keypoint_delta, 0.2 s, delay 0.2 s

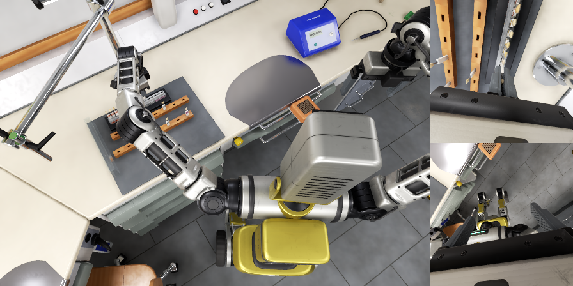R 398 606 416, 0 100 0, 100 0 -3, 110. L -287 928 629, 0 100 0, -53 0 85, 4. Base. Camera 1033, 0 92 40, 100 0 0

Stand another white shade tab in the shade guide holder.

R500500500 L500508499502500497497500505
